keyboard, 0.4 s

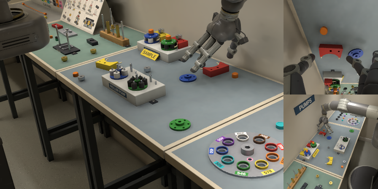R 219 541 1360, -18 93 31, -87 0 -49, 100, tips 0 -63 176, 30 124 157, 0 61 178, -30 125 157. Base. Camera 602, -4 44 90, 100 10 0

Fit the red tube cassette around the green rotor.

> a1 f27 w1 x1
